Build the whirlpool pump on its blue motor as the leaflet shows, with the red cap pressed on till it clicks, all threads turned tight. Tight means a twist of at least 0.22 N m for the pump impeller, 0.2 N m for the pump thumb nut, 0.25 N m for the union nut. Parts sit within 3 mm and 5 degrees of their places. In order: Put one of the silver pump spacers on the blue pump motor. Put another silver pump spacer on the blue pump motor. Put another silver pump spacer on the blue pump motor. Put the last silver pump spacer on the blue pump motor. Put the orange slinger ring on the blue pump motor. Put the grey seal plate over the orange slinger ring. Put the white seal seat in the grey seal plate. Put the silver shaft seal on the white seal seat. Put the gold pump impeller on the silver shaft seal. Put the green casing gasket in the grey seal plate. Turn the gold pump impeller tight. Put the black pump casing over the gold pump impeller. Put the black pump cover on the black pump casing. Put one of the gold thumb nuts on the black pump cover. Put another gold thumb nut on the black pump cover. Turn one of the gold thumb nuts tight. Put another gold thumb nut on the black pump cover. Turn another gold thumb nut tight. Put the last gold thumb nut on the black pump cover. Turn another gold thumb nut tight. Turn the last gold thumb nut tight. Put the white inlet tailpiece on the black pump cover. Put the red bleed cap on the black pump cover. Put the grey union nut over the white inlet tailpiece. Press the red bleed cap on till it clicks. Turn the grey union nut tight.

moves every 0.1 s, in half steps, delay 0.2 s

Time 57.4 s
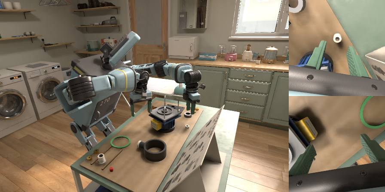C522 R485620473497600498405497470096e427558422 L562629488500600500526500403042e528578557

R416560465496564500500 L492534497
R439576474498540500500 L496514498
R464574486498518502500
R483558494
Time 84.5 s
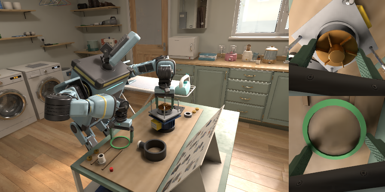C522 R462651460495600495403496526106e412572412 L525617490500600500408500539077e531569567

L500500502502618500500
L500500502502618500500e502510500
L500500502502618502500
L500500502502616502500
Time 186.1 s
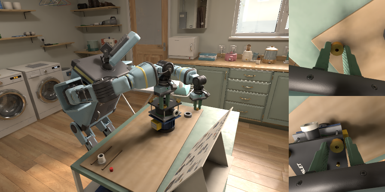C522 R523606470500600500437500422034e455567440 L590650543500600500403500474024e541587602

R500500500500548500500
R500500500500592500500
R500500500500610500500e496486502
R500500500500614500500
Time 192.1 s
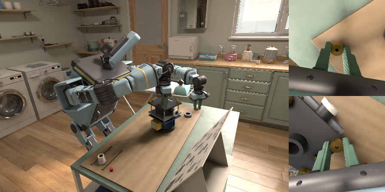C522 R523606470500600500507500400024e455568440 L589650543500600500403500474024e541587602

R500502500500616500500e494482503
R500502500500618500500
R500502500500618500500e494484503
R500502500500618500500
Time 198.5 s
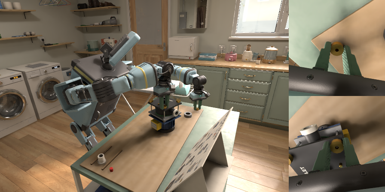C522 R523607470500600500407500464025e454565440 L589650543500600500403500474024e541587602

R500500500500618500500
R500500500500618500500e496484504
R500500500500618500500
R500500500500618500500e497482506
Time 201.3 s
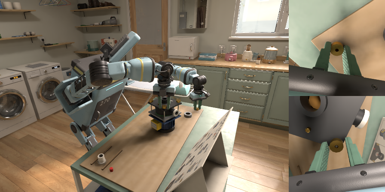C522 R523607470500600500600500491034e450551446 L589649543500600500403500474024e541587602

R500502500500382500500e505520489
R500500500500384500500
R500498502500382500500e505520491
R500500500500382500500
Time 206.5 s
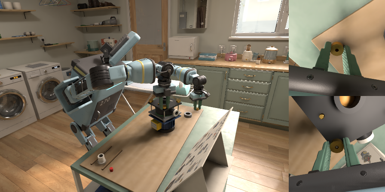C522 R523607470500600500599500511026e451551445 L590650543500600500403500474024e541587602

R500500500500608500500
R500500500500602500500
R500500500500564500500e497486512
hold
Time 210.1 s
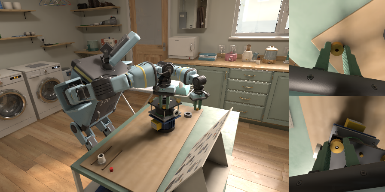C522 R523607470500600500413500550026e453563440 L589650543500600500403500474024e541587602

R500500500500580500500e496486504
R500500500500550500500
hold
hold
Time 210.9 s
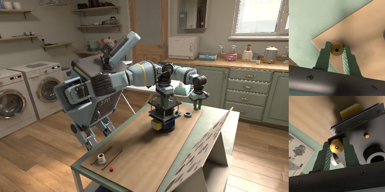C522 R523607470500600500460500592025e453560441 L589650543500600500403500474024e541587602

R500500500500594500500e497484506
R500500500500598500500
R500500500500596500500
R500500498500596500500e497484506
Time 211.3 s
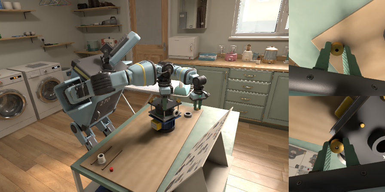C522 R523607470500600500516500599024e452558442 L589650543500600500403500474024e541587602

R500500498500598500500
R500500498500598500500e495480509
R500500500500596500500
R500500500498590500500
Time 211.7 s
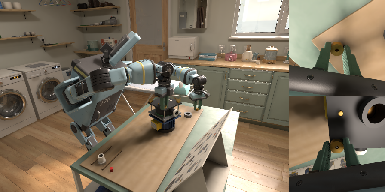C522 R523607470500600500578500562024e451554444 L590649543500600500403500474024e541587602

R500500500498558500500
R500500500500522500500
hold
hold
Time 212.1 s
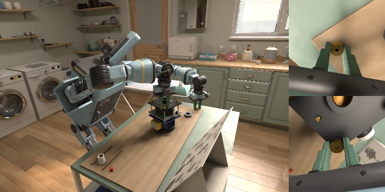C522 R523607470500600500599500516025e451552445 L590650543500600500403500474024e541587602

R500500500500454500510e500504498
R500500500500408500509
R500500500500392500500e503518490
R500500500500390500500
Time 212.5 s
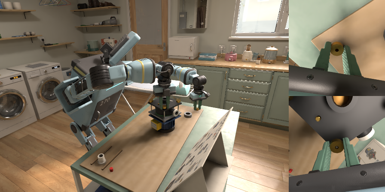C522 R523607470500600500593500538035e451554444 L589650543500600500403500474024e541588602

R500500500500390500500e503516492
R500500500500390500500
R500500500500390500500e503516494
R500502500500390502500
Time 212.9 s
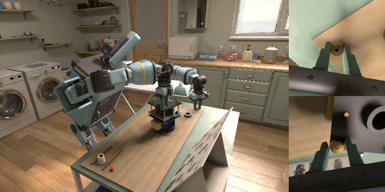C522 R523607470501600500534500594034e452558442 L590649543500600500403500474024e541587602

R500500500500390500500e506514495
R500500500500390500500
R500498500500390500500
R500502500500392500500e504512498
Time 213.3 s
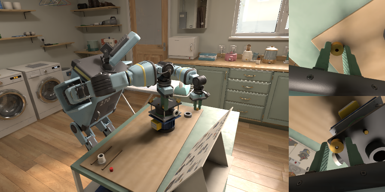C522 R523607470500600500452500588034e453561441 L590649543500600500403500474024e541587602

R500500500500392500500
R500500500500390500500
R500500500500390500500e504512498
R500500500500390500500
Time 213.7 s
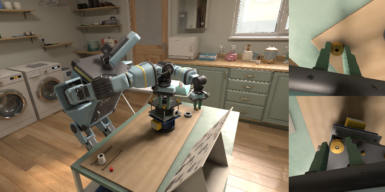C522 R523607470500600500403500524034e454565440 L589650543500600500403500474024e541587602

R500500500500390500500e502506500
R500500500500390500500
R500498500500390500500
R500500500500398500477e500506498
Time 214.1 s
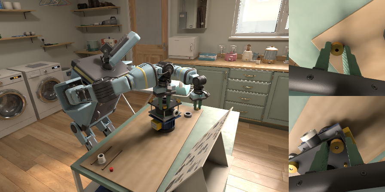C522 R523607470500600500417500444034e454567439 L589650543500600500403500474024e541587602

R500502500500438500500
R500500500500488498500
R500500500500544500500
R500500500500588500500
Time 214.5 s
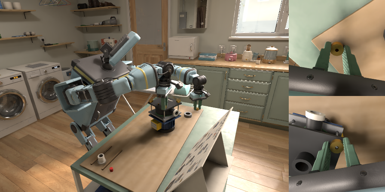C522 R523607470500600500462500407025e455568439 L590649543500600500403500474024e541587602

R500500500500606500500e498490502
R500500500500608500500
R500500500500608500500e496486502
R500500500500610500500
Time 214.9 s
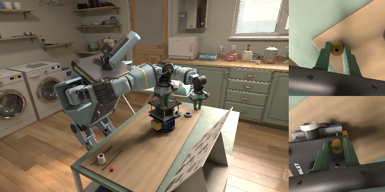C522 R523607470500600500415500448025e454567440 L589650543500600500403500474024e541588602

R500500500500610500500
R500500500500610500500e496488502
R500500500500610500500
R500500500500610500500e496484504
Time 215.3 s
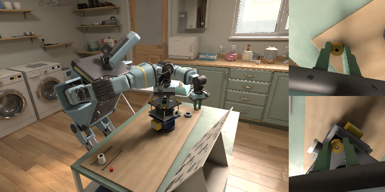C522 R523607470500600500404500527025e453564440 L589650543500600500403500474024e541587602

R500500500500610500500
R500500500500610500500e497482506
R500500500500608500500
R500500500500602500500
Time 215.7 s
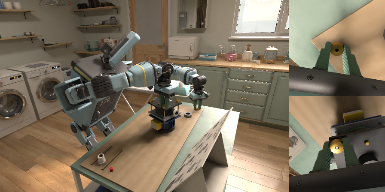C522 R523607470500600500454500589025e453560441 L589650543500600500403500474024e541587602

R500500500500564500500
R500500500500524500500
hold
hold
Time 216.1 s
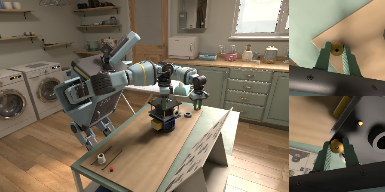C522 R523607470500600500511500599024e452559441 L589649543500600500403500474024e541587602

R500500500500540500500e496486504
R500500500500578500500
R502500500500592500500
R500500498500594500500e497484508
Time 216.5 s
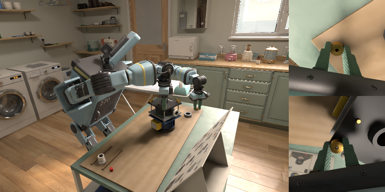C522 R523607470500600500531500595025e452557442 L590649543500600500403500474024e541587602

R500500498498594500500
R500500500498586500500
R500500500500554500500
hold
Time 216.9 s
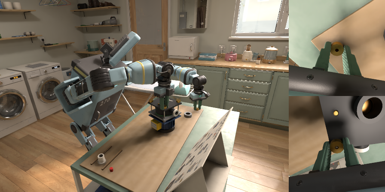C522 R523607470500600500584500554025e451554444 L589650543500600500403500474024e541587602

hold
hold
R500498498500502500510
hold
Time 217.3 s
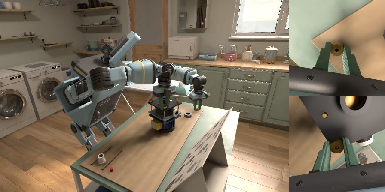C522 R523607470500600500592500540025e451554444 L590650543500600500403500474024e541587602

R500500500
hold
R500488500500502500500 L500486500500496500500
R500466500e495480511 L500462500500492500500
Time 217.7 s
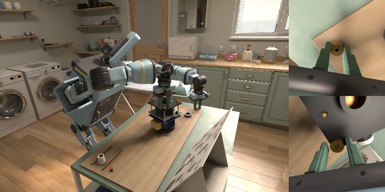C522 R523607470500600500592500539035e451554444 L589650543500600500403500474024e541587602

R489458495500504498500 L487440493500476500500
R474470487500508500500 L464426482500452500500e495460509
R455492471500512500503 L443424470500434498500e495454507
R437516458500516500500 L428428461500426498500e492454505
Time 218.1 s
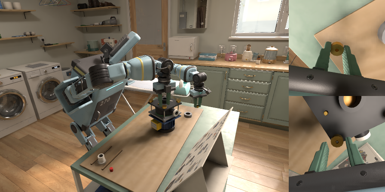C522 R522601470500600500593500537035e448550443 L587640542500600500408500461024e540582603

R425530452500518500500 L417434456500422500500e492456497
R414540447500518500500e426526427 L413436455500420502500
R410540443500520500500e416534426 L413430453498418500500
R405544440500522502500e411536435 L411430453498416500500
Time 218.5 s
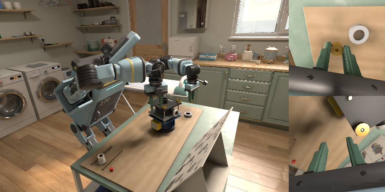C522 R507605460501600500597499525038e433551430 L571624534501600500443501418024e538571603

R405542440500522502504e407544439 L409428453500416500500
R405542440500522500500e404546448 L409428453500416500500
R403544440500522500500 L408428451498416500500
R403544440500522502500 L411430453498416500500
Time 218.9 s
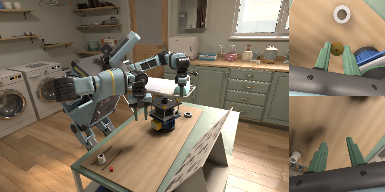C522 R487614447501600500600499509042e413561416 L551609523501600500503500400024e535560597

R405542440500522502503 L419438458500422500500e468446459
R405544440500522500500 L436460467500440500500e472458467
R405542442500520500500 L455484475498456500500e482474478
R412540445500520502500 L474512487498468500500
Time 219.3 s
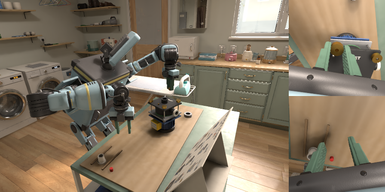C522 R465624433501600500600499492045e388572410 L532595513500600500558500419024e529549588

R420538450500518502503e416562509 L490528497500478500500
R440528462498514500500e435552511 L498520500
R461516476498510500500 L502506500
R483506490
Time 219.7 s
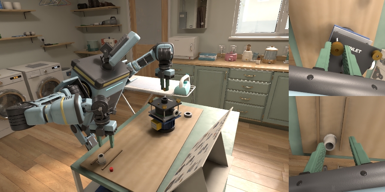C522 R447633421500600500597500477048e369584412 L527597511500600500575500433024e528549587

hold
L500500500
hold
L500504498
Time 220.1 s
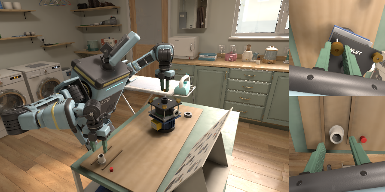C522 R443634419500600500597499474048e367585412 L527598511500600500574500433024e528549587

L500516498500498500500
L498526496
L498526498
L500522500
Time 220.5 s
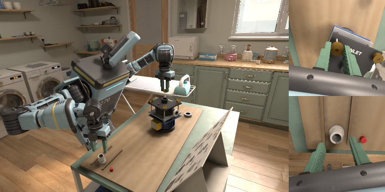C522 R443634419500600500597500474048e367585412 L527600510500600500575500434024e529550587

L500520500
L500518500
L500510500
hold
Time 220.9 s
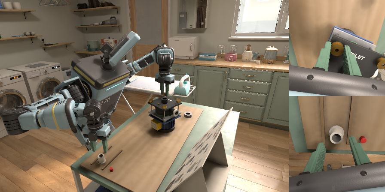C522 R443634419500600500597500475048e367585412 L527605510500600500575500434023e530552587

hold
L500502500500548500500
L500502500500594502500e510518499
L500502500500610502500
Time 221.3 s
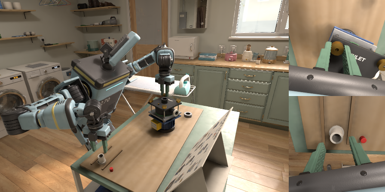C522 R443634419500600500597500475048e367585412 L527605510500600500565500424023e531553587

L500502500500612502500
R500502498 L502502498502610502500e510524495
L502502498502610500500
L502502498500612500500e508520495
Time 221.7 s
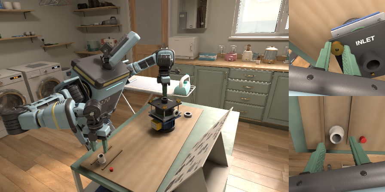C522 R443634419500600500597500475048e367585412 L527605510500600500487500401023e533558587

L502502496500612502500
L500502496500612500500e505516493
L500502496500610500500
L500502496500610502500
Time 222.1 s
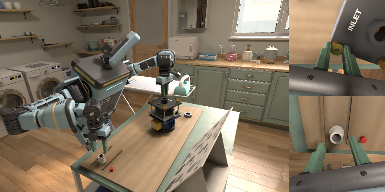C522 R443634419500600500597500475048e367585412 L527605511500600500417500444023e534562586

L499502494500612502500e505520491
L497502494500612502500
L497502494500612502500
L497502494500612502500e503514494
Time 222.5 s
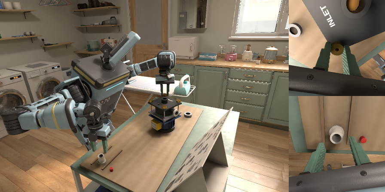C522 R443634419500600500597500475048e367586412 L528605511500600500403500524023e536567585

L495502494500612502500
L495502494500612502500
L495502494502612502500e501514492
L494502497502612502500
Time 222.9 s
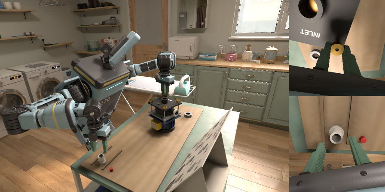C522 R443634419500600500597500474048e367585412 L528605511501600500453501588023e537570584

L494502497502612502500
L494502497502612502500e501510490
L494502497502612502500
L494502499502612502500
